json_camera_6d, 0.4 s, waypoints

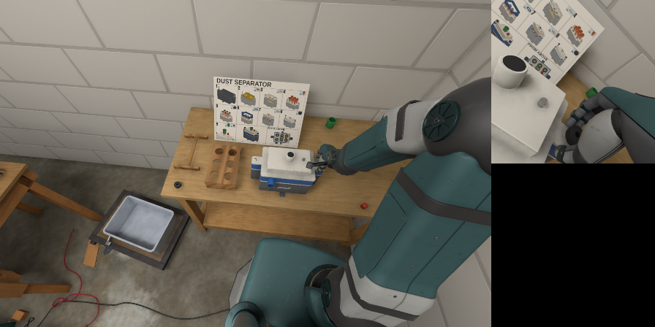R 285 5 786, 0 52 85, 22 -83 51, 34, tips 16 24 124, 21 70 125, 5 77 127. Base. Head 21 58. Camera 826, 0 -53 -85
{"arm": {"position": [0.285, 0.005, 0.786], "rotation": [-0.976, -0.186, 0.116, 0.219, -0.835, 0.506], "gripper": 0.034, "thumb": [0.016, 0.024, 0.124], "index": [0.021, 0.070, 0.125], "middle": [0.005, 0.077, 0.127]}, "base": [0.000, 0.000, 0.000], "head": [0.360, 1.017]}

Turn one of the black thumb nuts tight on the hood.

{"arm": {"position": [0.319, 0.003, 0.788], "rotation": [-0.959, -0.241, 0.152, 0.285, -0.815, 0.504], "gripper": 0.030, "thumb": [0.016, 0.024, 0.124], "index": [0.021, 0.069, 0.125], "middle": [0.004, 0.069, 0.125]}, "base": [0.000, 0.000, 0.000], "head": [0.360, 1.017]}
